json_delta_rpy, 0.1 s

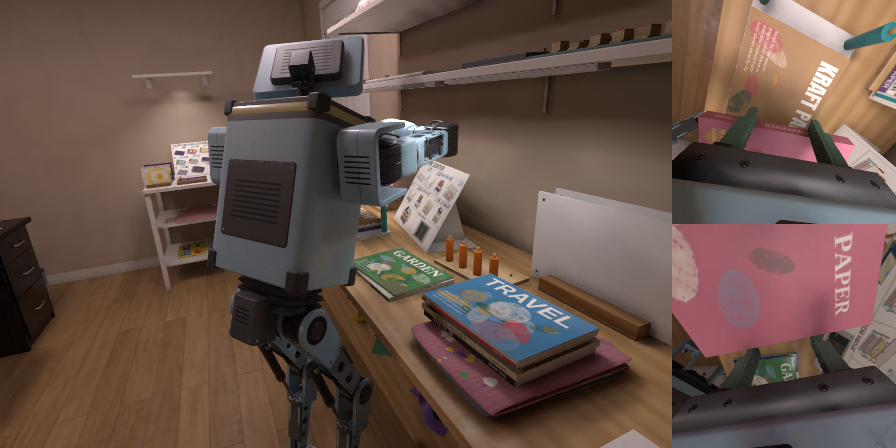R 442 19 194, -4 -6 -100, 91 -42 -1, 70. L 535 224 193, 2 4 -100, 91 -42 0, 70. Base. Camera -751 -722 535, 75 58 -31, 59 -80 -7

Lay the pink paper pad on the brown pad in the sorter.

{"right": {"position": {"x": 3.5, "y": 19.5, "z": -0.9}, "rotation": {"roll": -0.1, "pitch": 0.1, "yaw": -2.6}}, "left": {"position": {"x": 9.0, "y": 16.0, "z": -0.9}, "rotation": {"roll": 0.0, "pitch": 0.0, "yaw": -2.1}}}
